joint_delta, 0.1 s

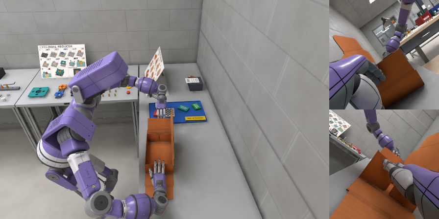R joints 63 52 -63 75 147 -65 -110, 438 -158 -4, 1 60 -80, 0 80 60, 30, tips 56 104 74, 27 144 96, 4 153 102, -18 145 97. L joints 70 65 -56 81 144 -74 -97, 448 241 96, 0 -52 -85, -1 85 -52, 85, tips 15 8 124, 21 -92 125, 4 -91 125, -13 -93 122. Torso joints 419. Base. Camera 466 -899 1093, 1 78 -62, 100 -1 0

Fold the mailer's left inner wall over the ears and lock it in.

R504498487497478509509485t500500500i510487512m500500500r492489511 L482483513508527513492492t500493500i500502500m500501500r500503500 B500500500
